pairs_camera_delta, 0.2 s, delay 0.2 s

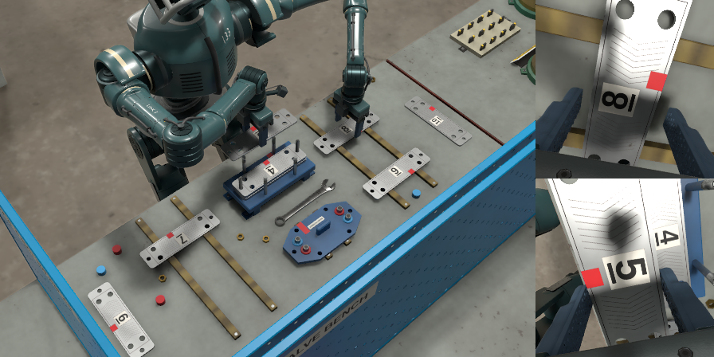R -37 -122 1811, 1 60 80, 64 61 -47, 63. L 248 -165 2020, 0 60 80, 63 62 -47, 76. Base. Camera 2364, 0 -61 -80

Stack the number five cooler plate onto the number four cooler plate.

R: position x=+27 y=+55 z=-7 rotation rx=+0.0 ry=-0.3 rz=-0.4 grip=-10
